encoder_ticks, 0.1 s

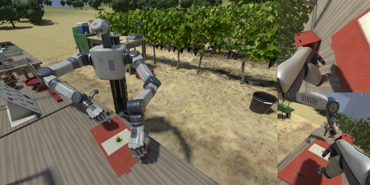R joints 88 26 -107 94 51 -11 54, 580 91 59, 8 48 -87, 61 67 42, 17, tips 15 24 124, 15 69 125, 7 44 74, -10 40 66, -21 39 60. L joints 68 27 -50 55 39 -65 -11, 779 314 54, 10 40 -91, -92 38 6, 17, tips 15 -24 124, 15 -69 126, 6 -43 74, -10 -40 66, -22 -39 60. Torso joints 595. Base. Camera 1127 349 612, -84 -8 -53, -7 100 -5
3052,2345,830,3118,2628,1923,2668,17,15,24,124,15,69,125,7,44,74,-10,40,66,-21,39,60,2823,2358,1483,2676,2486,1303,1920,17,15,-24,124,15,-69,126,6,-43,74,-10,-40,66,-22,-39,60,595,0,0,2048

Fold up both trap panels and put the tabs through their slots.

3119,2355,721,3136,2641,2051,2612,17,15,24,124,15,69,125,6,43,73,-10,40,66,-21,39,59,2818,2353,1480,2678,2479,1311,1923,17,15,-25,125,15,-69,125,6,-43,74,-10,-40,66,-21,-39,60,595,0,0,2048
